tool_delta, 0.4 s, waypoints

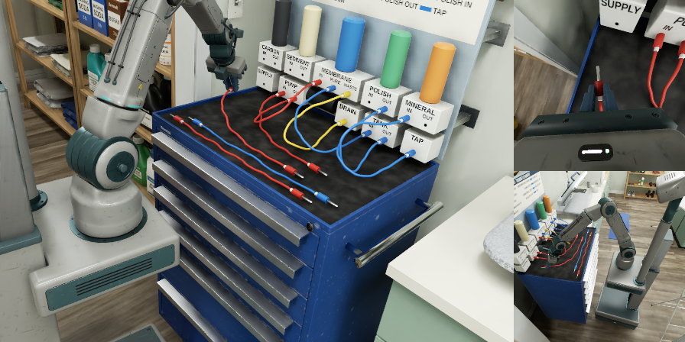R -34 526 1381, 21 87 46, 91 1 -42, 14. Base. Camera 588, 4 51 86, 100 -8 0

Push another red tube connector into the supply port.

R555518545477500538486 B500500500
